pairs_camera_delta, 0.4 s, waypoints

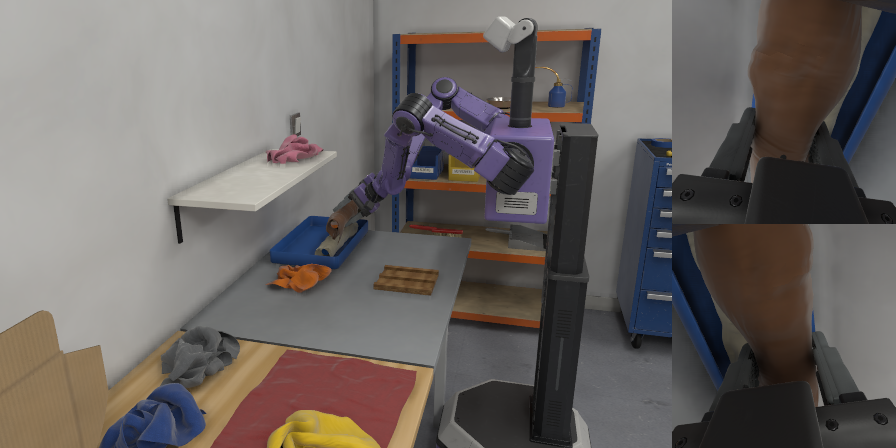R 62 -72 2058, -73 54 43, -62 -78 -7, 53. L 23 -28 1934, -73 53 43, 61 79 8, 52. Base. Camera 732, -3 -95 -32

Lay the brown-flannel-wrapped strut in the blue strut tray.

R: position x=+1 y=+9 z=+3 rotation rx=-0.1 ry=+0.2 rz=+0.6 grip=-6 | L: position x=+2 y=+10 z=+3 rotation rx=-0.3 ry=+0.2 rz=+0.2 grip=-6 | base forward=+0 left=+0 turn_left=+0.0
